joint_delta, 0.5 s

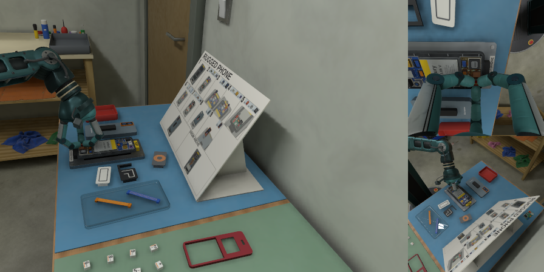R joints -19 2 86 -38 -74 -106, 416 45 28, 0 0 -100, -65 76 0, 8, tips 0 -12 136, 10 6 137, -11 7 136. Torso joints 813. Base. Camera 178 -693 498, 61 62 -49, 75 -66 9

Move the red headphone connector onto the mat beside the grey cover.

R500497516502490492492t500503498i497498497m504497497
